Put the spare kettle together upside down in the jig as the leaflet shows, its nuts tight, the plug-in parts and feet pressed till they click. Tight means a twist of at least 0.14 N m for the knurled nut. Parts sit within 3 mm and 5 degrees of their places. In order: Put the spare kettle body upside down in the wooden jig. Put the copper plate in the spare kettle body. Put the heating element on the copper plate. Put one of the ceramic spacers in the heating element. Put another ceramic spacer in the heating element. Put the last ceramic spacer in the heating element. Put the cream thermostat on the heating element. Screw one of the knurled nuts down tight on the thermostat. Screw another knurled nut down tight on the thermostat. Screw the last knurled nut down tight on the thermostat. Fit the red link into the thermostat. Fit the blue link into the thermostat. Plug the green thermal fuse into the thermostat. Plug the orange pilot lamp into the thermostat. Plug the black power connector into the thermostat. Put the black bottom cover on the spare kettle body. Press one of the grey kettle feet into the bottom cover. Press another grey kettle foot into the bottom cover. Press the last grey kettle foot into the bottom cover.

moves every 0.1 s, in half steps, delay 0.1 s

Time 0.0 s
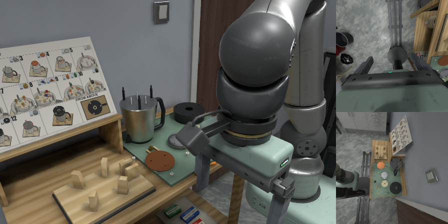C527 R523579319500600500435500576110e569507396

hold
B500500498
B501500493
B502500487
B504500480
B505500474
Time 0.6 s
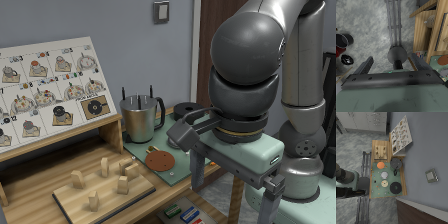C527 R520579322500600500438500579110e568507397

B506500468
B507500462
B508501456
B510501450
B511501445
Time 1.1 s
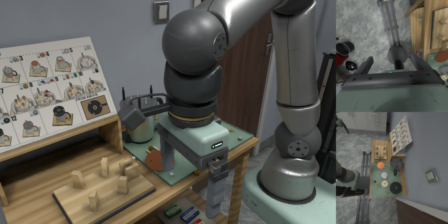C527 R502579334500600500453500588110e564507399

B512503440
B513503436
B514504432
B515505429
B516506426
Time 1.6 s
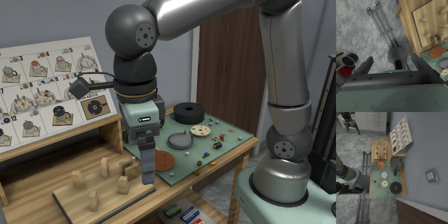C527 R483579353500600500475500597110e558507402

B516508423
B517509421
B517510419
B516512418
B515513418
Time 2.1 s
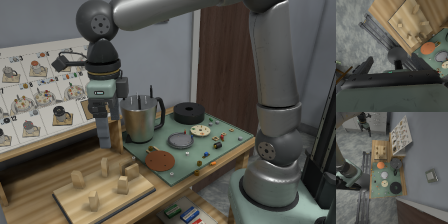C527 R466579381500600500506500600110e552507405

B514513417
B513514418
B512514419
B511515421
B510515423
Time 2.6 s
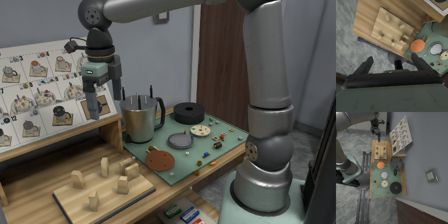C527 R460579411500600500537500593110e549507407

B508515426
B506514428
B506513432
B505513436
B503512440
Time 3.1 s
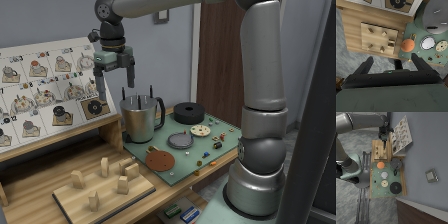C527 R464579435500600500560500580110e549507407

B502510445
B502509450
B501508456
B501507462
B501506468
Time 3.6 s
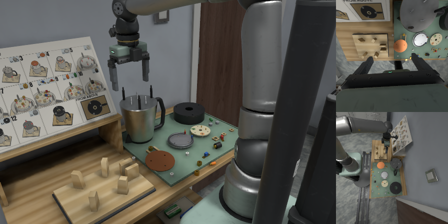C527 R473579451500600500575500566110e551507406

B500504473
B500503479
B500502486
B500501493
hold
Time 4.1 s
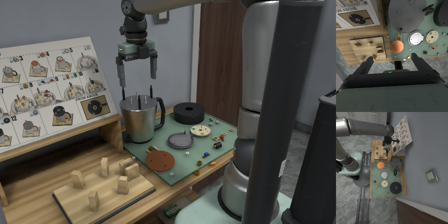C527 R477579455500600500579500562110e552507406

hold
hold
hold
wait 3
R500498500e500510497
Re500516494
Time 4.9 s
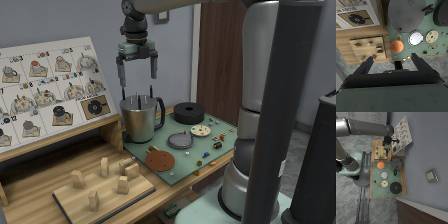C527 R477579455500600500579500562110e552508406

Re500520494
Re500522494
Re500526494
Re498528496
Re498532496
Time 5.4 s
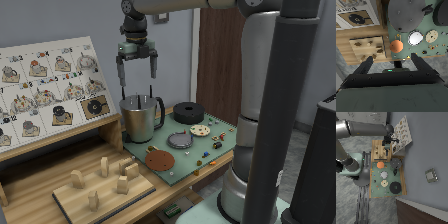C527 R477579455500600500579500562110e552515404

Re500536497
Re498540499
Re499542502
Re500542503
Re499542504
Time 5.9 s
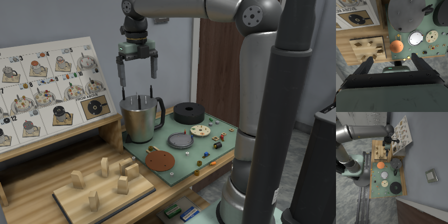C527 R477579455500600500579500562110e551526404

Re498542506
Re498542509
Re499542510
Re496542510
Re496542510
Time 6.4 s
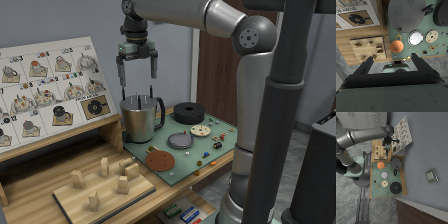C527 R477579455500600500579500562110e551537406

Re497542513
Re495544515
Re495540515
R500502500e495534512
Re496526510
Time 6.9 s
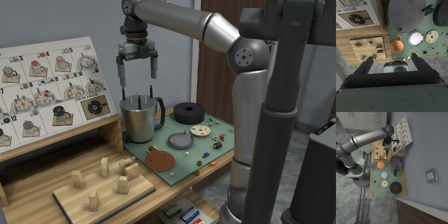C527 R477578455500600500579500562110e550548409

Re496522510
hold
Re497510503
R500502500
hold
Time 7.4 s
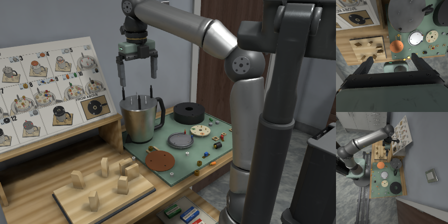C527 R477579455500600500579500562110e549552411

hold
R499502502500502500475
R499502507500508500500
R500506516500516500500
R499512528500532500500
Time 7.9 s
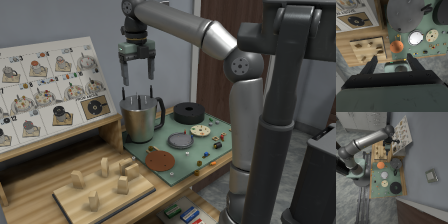C527 R477579457500600500582500557085e549552412

R496518541500548500500
R495520551500560500500
R496522557500566500500
R494524559500566500500
R494524559500566500500
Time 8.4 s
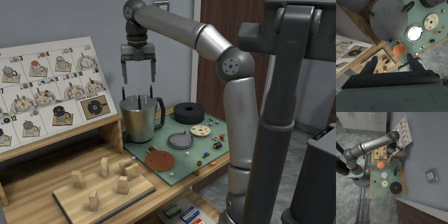C527 R475586472500600500600500497085e544556421

R496522557502568501500e484520537
R496522557502568501500
R496522560500566500500
R496524557500566500500
R497536553500560500500
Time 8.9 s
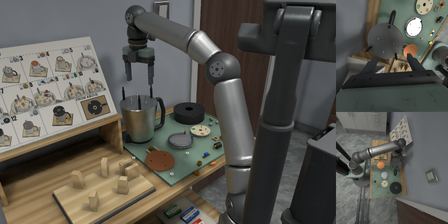C527 R474591487500600499581500442085e538562431

R497544543500550500500
R498542527502532501500
R499532510502514501500
R499516502
R499506502
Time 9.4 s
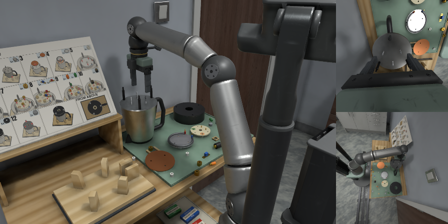C527 R474601493499600500563500422085e538564433

hold
hold
R500508500501498498500
R500516500
R502528501
R502536501e513500503
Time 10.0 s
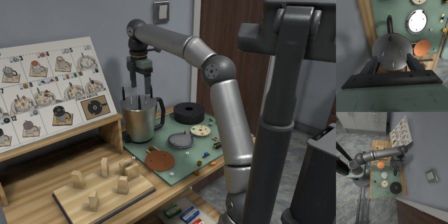C527 R474603493500600500564500423085e538564433

R500536500
R500534500
R501526498
R500516500
R500506500
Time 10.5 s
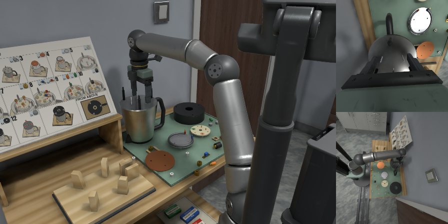C527 R474612493500600500564500423085e541563433

R500502500
hold
hold
R500500500500500500460
R500500500500500500460
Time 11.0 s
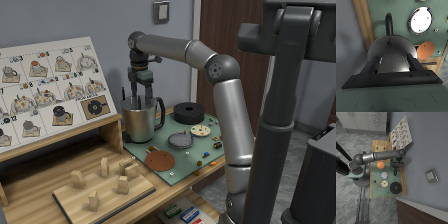C527 R474613493500600500564500423071e541563433

R500500500500500500460
R500500500500500500490
R500498500500500500490
R500490500500500500490
R500478497
R502456494
R507436485
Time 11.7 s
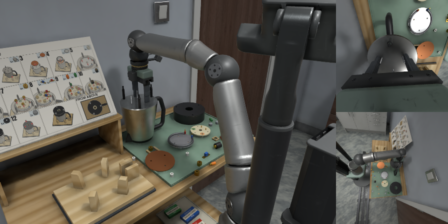C527 R474609493500600500564500423066e540563432

R519436466500500500500
R529444448
R535454438
R536462434
R535466429
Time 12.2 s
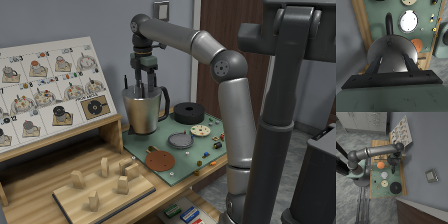C527 R481595481500600500564500423066e545555418

R532466427
R521468423
R508472420
R491478421
R477482422
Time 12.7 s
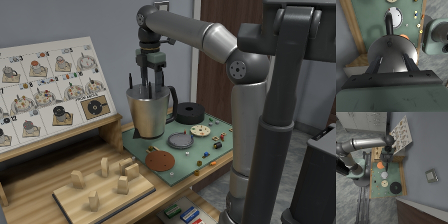C527 R486587460500600500564500423066e548549396

R465488425
R455492430
R450494433
R446496434
R444498436
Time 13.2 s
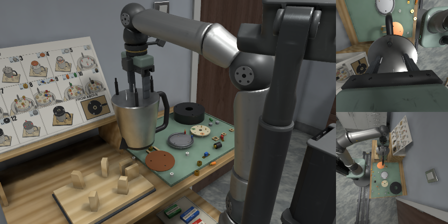C527 R473585438501600500564500423066e547549391

R444498436
R444498436e488504526
R444498436e484506534
R446498437e476508537
R447502436
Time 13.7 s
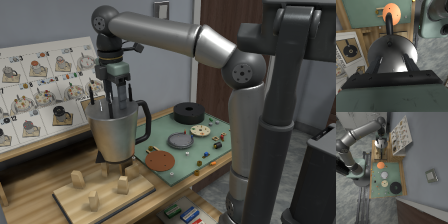C527 R459585422501600501564500423066e542550398

R454516447
R466528460
R481528479
R494522492
R500510497
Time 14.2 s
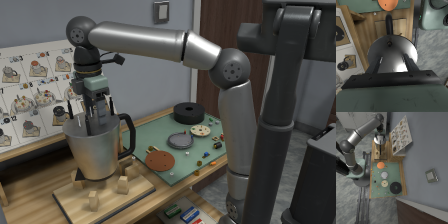C527 R450591411500600500564500423066e538551402

hold
hold
hold
R500500503499500502500
R499502504
R500504503500500503500
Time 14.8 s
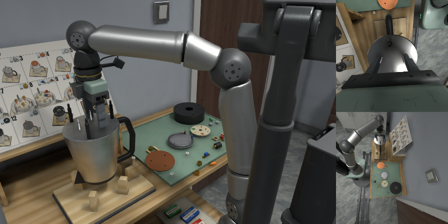C527 R450593411500600500564500423066e538551401

R500504500
R501506498
R500510500
R500518500
R500526500
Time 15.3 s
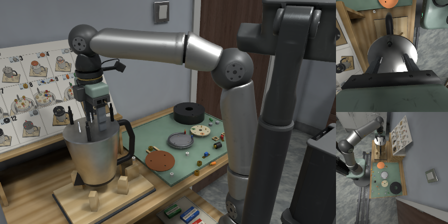C527 R450595411499600500564501423066e539551400

R500530500
R500532500
R500534500
R500532500
R500526500
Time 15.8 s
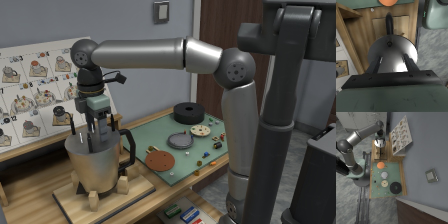C527 R449605411499600500564501423066e540551399

R502520501
R502510501
R500502500
hold
hold
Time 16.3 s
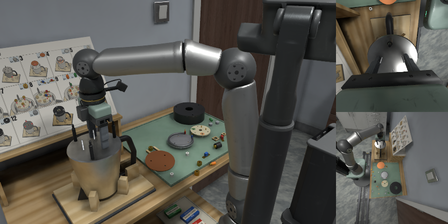C527 R450609411499600500564500423066e540551399

R500502500500500500540
R500502500500500500540
R500502500500500500540
R500502500500500500540
R500502500500500500540
